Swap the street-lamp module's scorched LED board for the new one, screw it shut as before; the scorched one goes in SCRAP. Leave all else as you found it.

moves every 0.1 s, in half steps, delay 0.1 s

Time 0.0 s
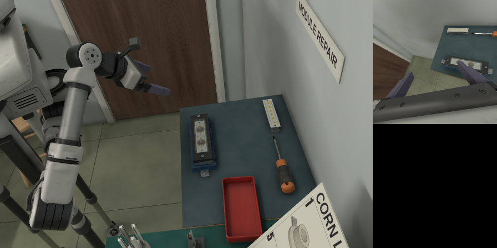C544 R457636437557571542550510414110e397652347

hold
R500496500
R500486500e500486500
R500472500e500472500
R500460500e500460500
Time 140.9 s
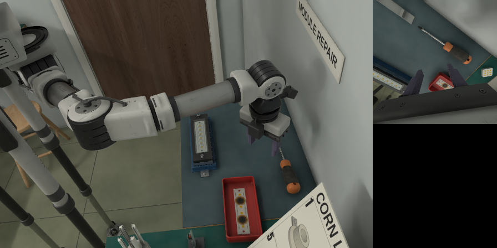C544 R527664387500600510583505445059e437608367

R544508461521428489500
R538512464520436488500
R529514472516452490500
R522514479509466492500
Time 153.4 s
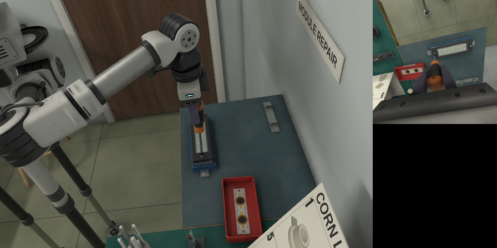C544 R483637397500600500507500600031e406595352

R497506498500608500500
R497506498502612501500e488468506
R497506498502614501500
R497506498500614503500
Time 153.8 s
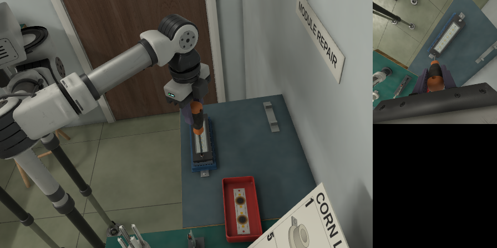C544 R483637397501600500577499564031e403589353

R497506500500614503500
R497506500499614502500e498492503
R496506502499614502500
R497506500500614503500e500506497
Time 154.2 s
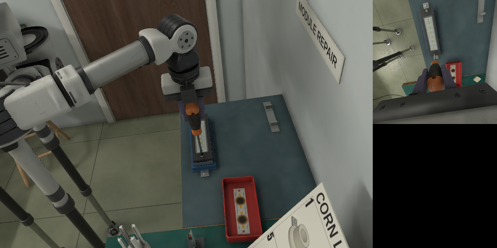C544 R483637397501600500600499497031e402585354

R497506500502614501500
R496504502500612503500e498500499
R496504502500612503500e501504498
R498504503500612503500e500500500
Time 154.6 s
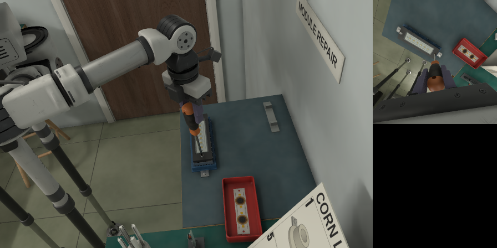C544 R482638397501600500566499425031e402584354

R498504503500614503500e503504500
R498504503500614503500e503502500
R499504504500614503500e504506498
R500504503502614501500
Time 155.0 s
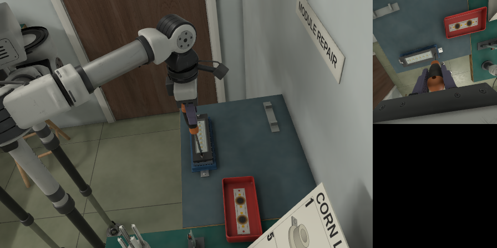C544 R482638398501600499478500402031e402585354

R500504503502612501500e506506499
R500504503502612501500e506506499
R502504501502612501500e507514498
R502504501502614501500e504504501
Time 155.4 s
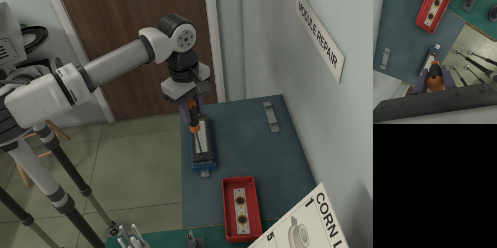C544 R482638398501600499414500450031e403585354

R503504502502614501500e506504499
R503504500502606501500e506504499
R503504500502566501500
R500504500502524501500
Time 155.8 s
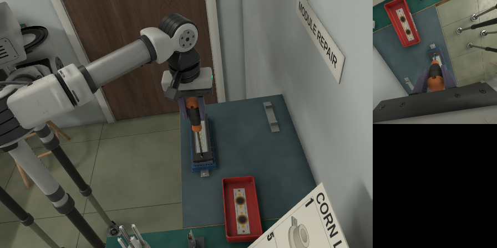C544 R483638398500600499401500517031e403585354

R499504502502504501500
hold
R500502500
R501494498
R502486497502492501500
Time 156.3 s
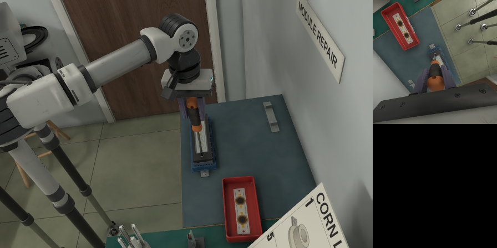C544 R483638398500600500402500519031e403585354

R500486497500452500500
R498494499500408500500
R499498502500388500500
R500500500501384498500e510544490
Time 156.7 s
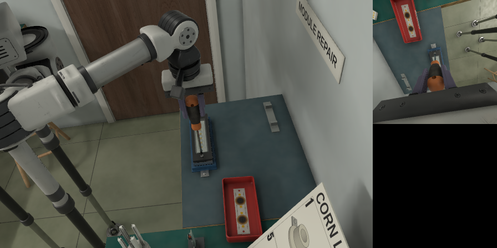C544 R483636398500600500403500474031e404589353

R497500500501382498500
R497500498500382500500e501516496
R498500499500384500500e498500499
R498500499500384500500e498502499
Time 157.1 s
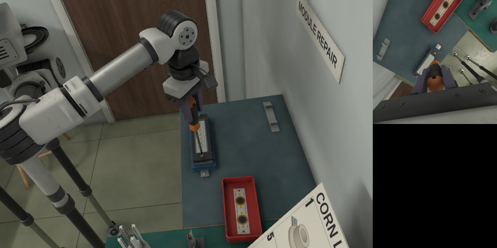C544 R483636397500600500457500410031e405594352

R500500497500382500500e497496500
R500500497500382500500
R500500497501382498500e497498500
R501500498503382500500e497496500
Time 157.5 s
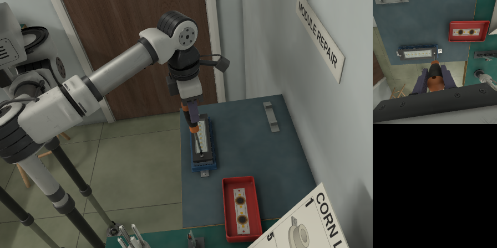C544 R482636397500600500530500405031e405594352

R500498497500384500500
R501500498500384500500e500498500
R501500498500382500500
R501498498500382500500e500498500
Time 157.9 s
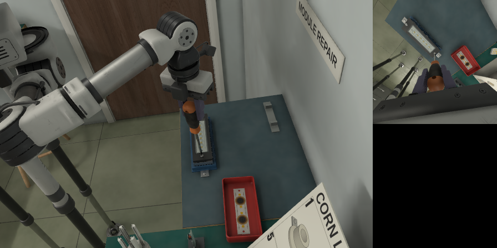C544 R483636396500600500596500471031e405595352

R503500500500382500500e502496501
R503500500500384500500
R502500501502384501500e502496501
R502500501502382501500e502498501
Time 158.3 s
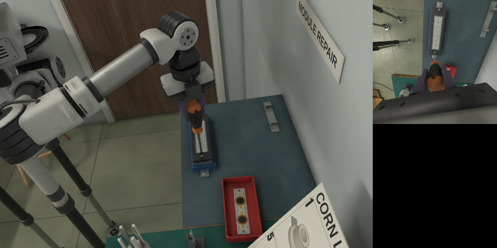C544 R483636396500600499589500545031e406595352

R502498501501382498500e502498501
R502500501501390498500e499494502
R502500501500430500500
R500500500500474500500
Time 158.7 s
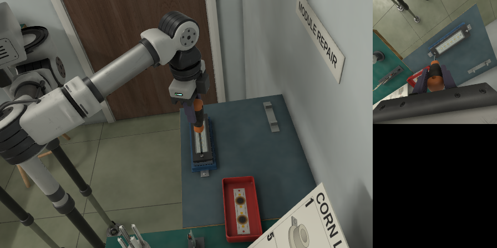C544 R483636397500600500525500597031e406594352

hold
R500500500500500500500
hold
R500508500
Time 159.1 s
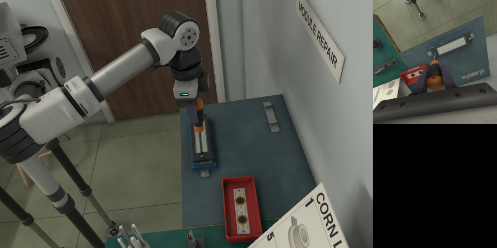C544 R483636397500600500514500599031e406594352

R500516500500508500500
R500514500500548500500
R498506499500592500500
R498504499499614502500e487462507
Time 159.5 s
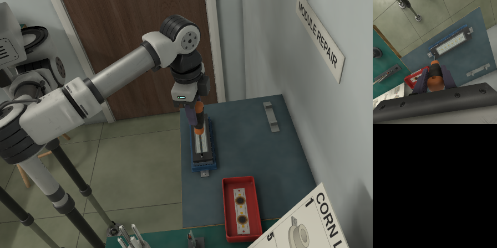C544 R483638397500600500546500589031e405593352

R498504499499618502500
R497504500499618502500
R497504500499618502500e492480504
R497504500499618502500e496490502
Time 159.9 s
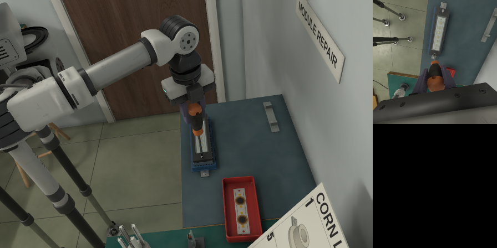C544 R483638397500600500597500523031e403586354

R497504500499618502500e497496500
R497504500500618500500e498502499
R497504500499618502500e498500499
R499504502499620502500e501504498
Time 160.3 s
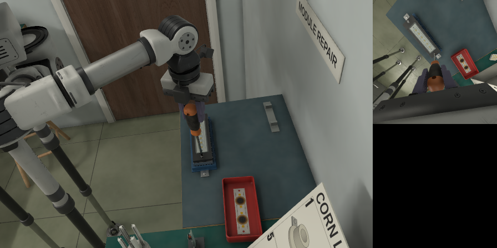C544 R483638397500600500587500450031e402585354

R499504502499620502500
R500504503499618502500e500502500
R500504503499618502500e500502500
R500504503499618502500e502510497
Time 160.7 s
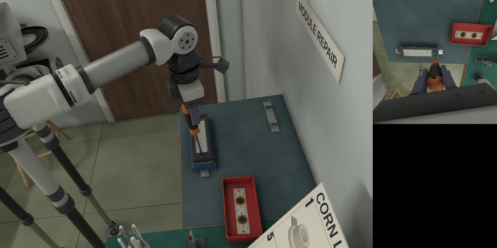C544 R482638397500600500518500402031e402585354

R500504503498620499500
R500504503498620499500e501504498
R502504501500618500500e503504500
R503504500499618502500e504508498
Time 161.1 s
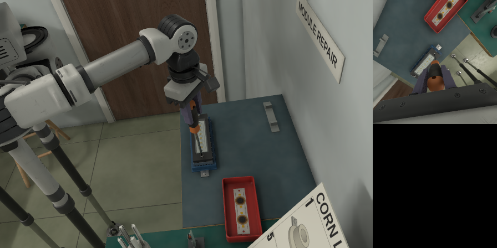C544 R482638398500600500436500423031e402585354

R503504500499618502500e503502500
R503504500499618502500e502498501
R503502500500610500500e503502500
R501494498500570500500
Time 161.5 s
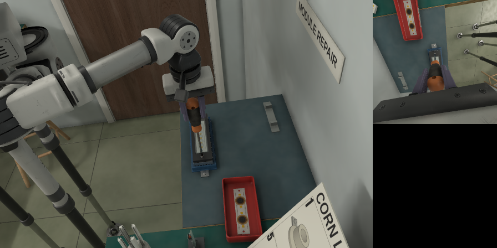C544 R483638398500600500400500507031e403585354

R500486500500520500500
R499486502498458499500
R499494502498408499500
R499500502500386500500
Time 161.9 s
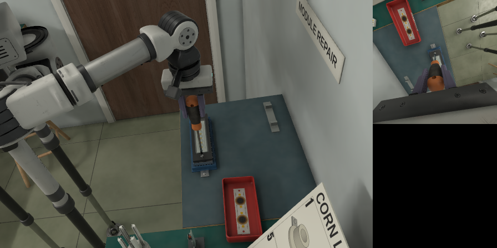C544 R483636398500600500401500485031e404587354

R498500499500384500500e508530493
R498498499500384500500
R498500499500382500500
R498500499502382501500e504518495
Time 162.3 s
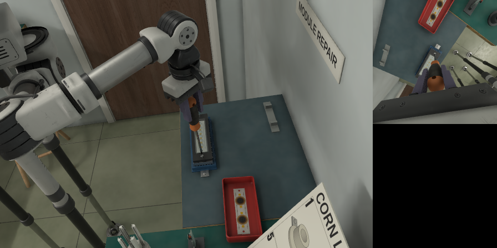C544 R483636397500600500447500415031e405594352

R498500499502382501500e498500499
R498500499501384498500
R500500497501384498500e497498500
R500500497500382500500e497498500
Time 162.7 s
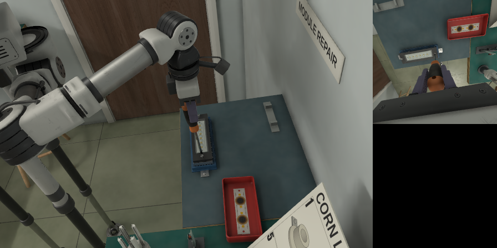C544 R482636397500600500520500402031e405595352

R500498497500382500500e499494502
R501500498501382498500e497496500
R502500497501384498500
R501500498500382500500e500498500
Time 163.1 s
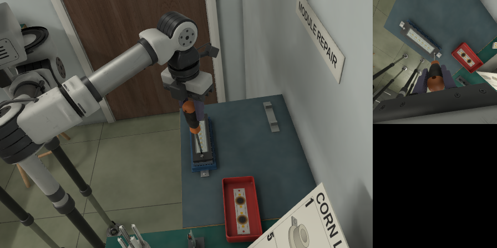C544 R483636397500600500588500452031e405594352

R503500500500382500500e502496501
R503498500500382500500e502498501
R502500501500384500500e502498501
R502500501500384500500
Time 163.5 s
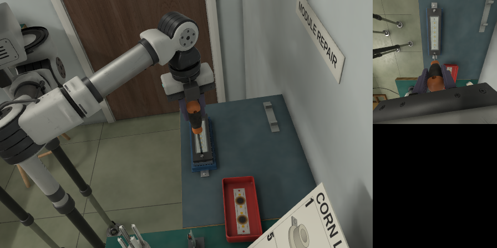C544 R483636397500600500589500545031e405594352

R502500501500382500500e502496501
R502500501500382500500e502496501
R500498500500390500500
R502500501502430501500
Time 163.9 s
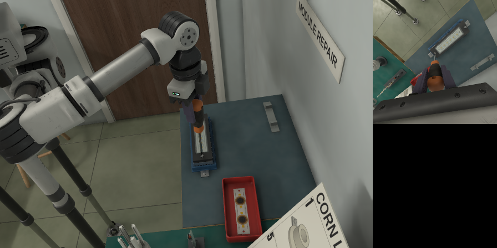C544 R483636397500600500525500597031e406595352

R502500501500474500500
hold
R498498499500500500500
hold
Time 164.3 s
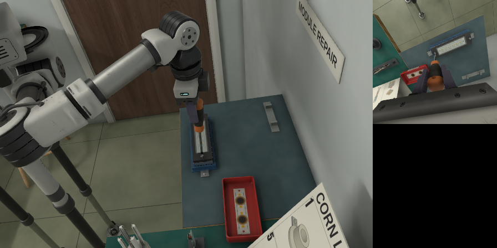C544 R483636397500600500514500599031e407596352

R500502500
R500510500
R499516502500508500500
R500512500500548500500
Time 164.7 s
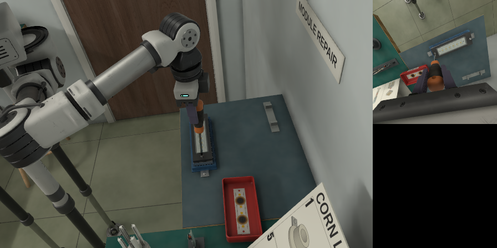C544 R483638397500600500516500599031e406597352

R498506499500592500500
R498504499500612500500e488466506
R498504499499616502500
R498504499499618502500
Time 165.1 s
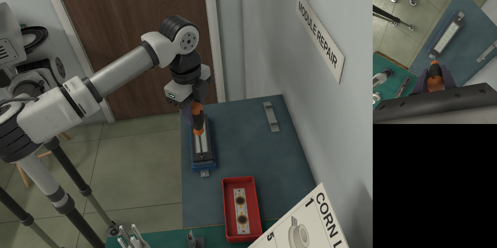C544 R483638397500600500571500570031e405593352

R498504499499620502500
R496504499499618502500
R497504500499618502500e493488502
R497504500499618502500
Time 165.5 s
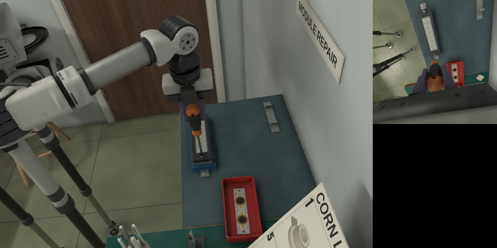C544 R483638397500600500600500491031e403586354

R499504502499618502500e501502498
R498504503499618502500e498500499
R499504502499618502500e502508497
R499504502499618502500e500500500
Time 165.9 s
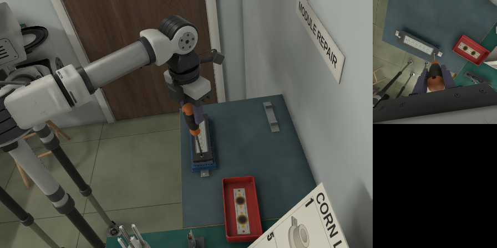C544 R482638397500600500548500412031e402585354

R500504503499618502500e501504498
R500504503499618502500e500500500
R500504503499618502500e503504500
R502504501500620500500e500502500
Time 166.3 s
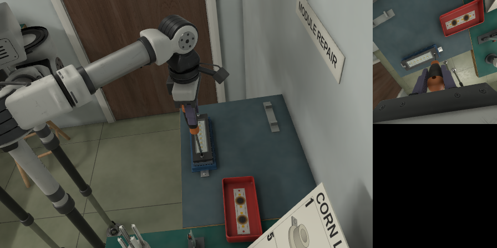C544 R482638397500600500465500406031e403585354

R502504501500618500500e502498501
R502504501499618502500e503500500
R502504501499618502500e504500501
R503504500499618502500e504508498
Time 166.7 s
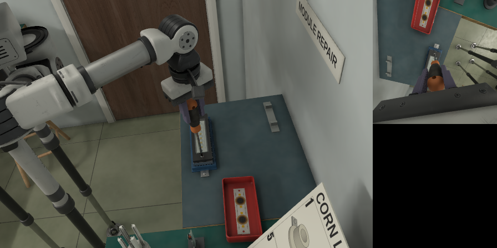C544 R483638398500600500406500467031e403585354

R503502500500610500500
R503494500500570500500
R500486500500520500500
R500486500500456500500
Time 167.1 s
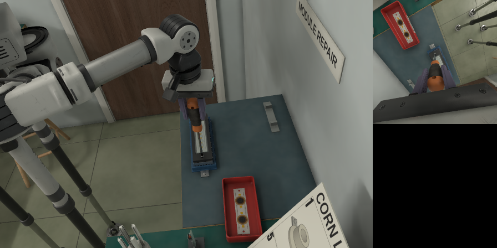C544 R483637398500600500402500518031e403584355

R498494499500408500500
R497500500500386500500
R499500502500384500500e506528492
R498500499500384500500
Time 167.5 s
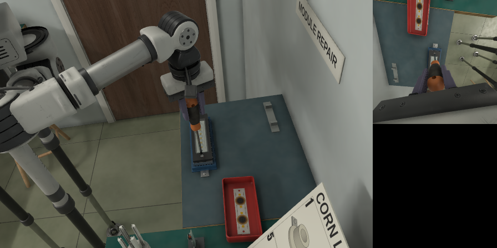C544 R483636398500600500411500454031e404588354

R498498499501384498500
R498500499501382498500
R498500499500382500500e500508497
R498500499500382500500e500498500
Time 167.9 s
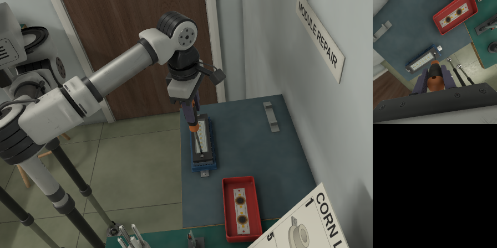C544 R482636397500600500488500401031e405594352

R500498497500384500500e498502499
R500500497501384498500e497498500
R501500498502382501500
R501500498500382500500e500498500
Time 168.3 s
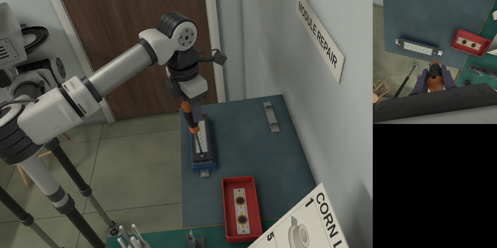C544 R482636397500600500568500426031e405595352

R501500498500382500500e502498501
R501500498500384500500e501506498
R501500498503384500500e497496500
R503500500502382501500
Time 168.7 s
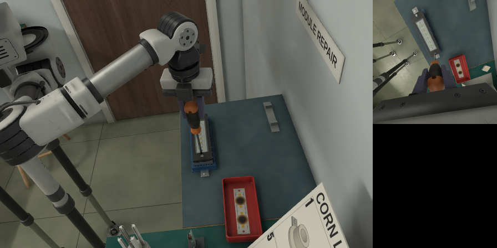C544 R483636397500600500600500503031e405594352

R503498500500382500500e502498501
R503500500501382498500e502498501
R503500500501382498500
R502500501500382500500e502496501
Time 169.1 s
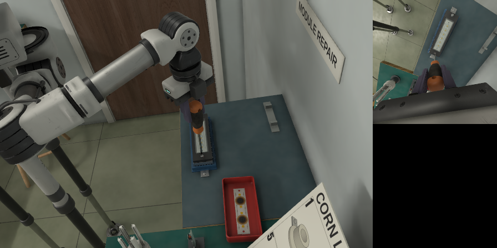C544 R483636397500600500562500579031e406596352

R500500503500390500500e500490503
R500498503500432500500
R500498500500474500500
hold
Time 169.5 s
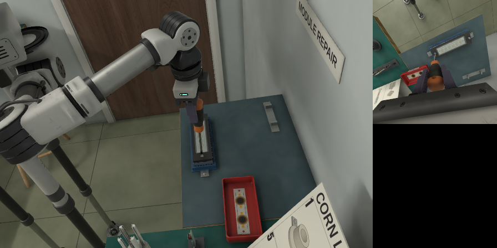C544 R483636397500600500515500599031e406595352

R500500500
R500502500
R500510500
R500516500500508500500
R500514500500548500500
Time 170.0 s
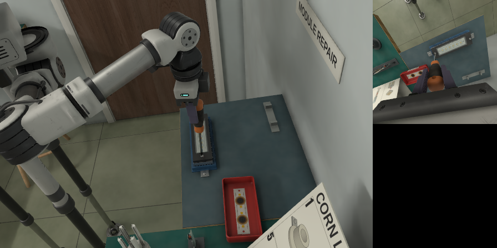C544 R483637397500600500514500599031e406595352

R498506499500592500500
R498504499500614500500
R498504499499618502500
R498504499499618502500e487458510
